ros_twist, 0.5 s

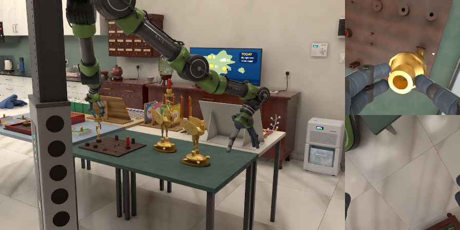R 629 -259 931, 0 0 -100, 100 0 0, 126, tips 0 -75 146, 12 74 147, -12 74 147. L 285 747 913, 15 -22 -96, -55 80 -27, 29, tips 0 23 144, 12 -23 146, -12 -23 147. Base. Camera -312 -1371 1377, 46 86 -21, 88 -47 1

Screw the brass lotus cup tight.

right_twist: {linear: {x: 0.000, y: 0.000, z: 0.000}, angular: {x: 0.00, y: 0.00, z: 0.00}}
right_gripper: {position: 0.126}
right_thumb: {thumb_x: 0.000, thumb_y: 0.000, thumb_z: 0.000}
right_index: {index_x: 0.000, index_y: 0.000, index_z: 0.000}
right_middle: {middle_x: 0.000, middle_y: 0.000, middle_z: 0.000}
left_twist: {linear: {x: 0.000, y: -0.005, z: 0.000}, angular: {x: 0.00, y: 0.02, z: 2.05}}
left_gripper: {position: 0.032}
left_thumb: {thumb_x: 0.000, thumb_y: 0.002, thumb_z: 0.000}
left_index: {index_x: 0.000, index_y: -0.003, index_z: 0.000}
left_middle: {middle_x: 0.000, middle_y: -0.003, middle_z: 0.000}
cmd_vel: {linear: {x: 0.000, y: 0.000}, angular: {z: 0.000}}
